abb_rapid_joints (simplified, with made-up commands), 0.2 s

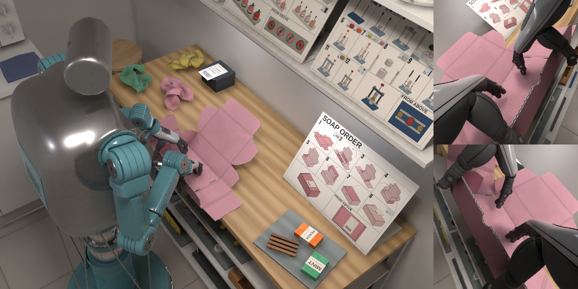R joints -4 7 -31 120 -4 -76 9, 336 -70 821, -6 -3 -100, 92 39 -7, 96, tips 16 -8 123, 21 105 125, 4 107 125. L joints 4 18 -38 123 5 -77 23, 339 65 842, -8 -5 -100, -92 39 5, 96, tips 15 13 123, 21 -105 124, 4 -107 125. Torso joints 362. Base. Camera -255 -1020 2170, 42 56 -72, 81 -58 2
T_ROB_R: MoveAbsJ [-4.4,7.1,-31.1,120.3,-4.4,-76.0,8.9], v10, fine, tool0;
T_ROB_R: g_MoveTo 96.0;
T_ROB_R: Set_thumb [15.7,-7.7,122.5];
T_ROB_R: Set_index [21.1,104.7,124.6];
T_ROB_R: Set_middle [4.2,106.5,125.2];
T_ROB_L: MoveAbsJ [3.8,17.8,-38.3,123.3,5.1,-77.4,23.2], v10, fine, tool0;
T_ROB_L: g_MoveTo 96.0;
T_ROB_L: Set_thumb [14.9,12.8,122.8];
T_ROB_L: Set_index [21.4,-105.2,124.4];
T_ROB_L: Set_middle [4.1,-106.6,125.4];
Set_torso [362.3];
Set_base [0.0,0.0,0.0];

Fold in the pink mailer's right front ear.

T_ROB_R: MoveAbsJ [-3.9,7.0,-31.0,118.6,-2.9,-77.0,8.3], v40, fine, tool0;
T_ROB_R: g_MoveTo 95.3;
T_ROB_R: Set_thumb [14.9,-7.3,123.5];
T_ROB_R: Set_index [21.1,105.3,124.1];
T_ROB_R: Set_middle [5.3,101.7,126.2];
T_ROB_L: MoveAbsJ [5.8,15.1,-41.5,118.0,0.7,-79.8,22.7], v150, fine, tool0;
T_ROB_L: Set_thumb [14.8,11.9,123.4];
T_ROB_L: Set_index [21.3,-105.3,124.7];
Set_base [0.1,-0.1,0.0];
